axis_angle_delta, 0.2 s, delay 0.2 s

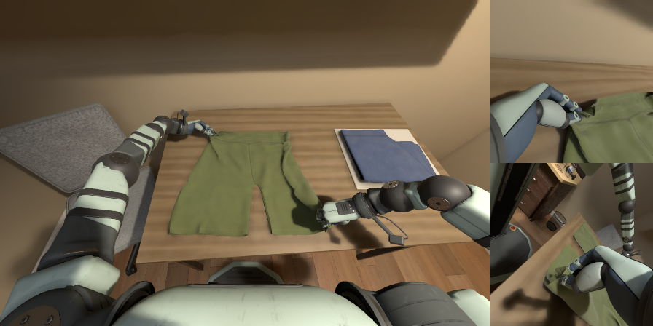R 286 -238 853, 0 7 -100, 0 100 7, 0, tips 12 29 105, 18 41 105, 3 40 106, -11 38 102. L 689 144 826, -16 -87 -47, -94 0 33, 0, tips 9 -33 105, 18 -40 105, 3 -43 107, -11 -38 102. Base. Head 0 55. Camera 126 -1 1401, 57 0 -82, 0 -100 0

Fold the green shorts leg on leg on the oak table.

right position: 0.6 -2.8 2.4; rotation: 1.00 0.01 -0.01 5.9; thumb: 0.5 3.4 -1.8; index: -0.3 -1.9 -1.1; middle: 0.2 -1.2 -0.7; ring: 0.0 0.0 0.0
left position: 0.0 0.0 0.0; thumb: 0.8 -3.3 -1.8; index: -0.3 2.0 -1.0; middle: 0.1 1.3 -0.7; ring: 0.0 -0.1 0.1
base: 0.0 0.0 0.0
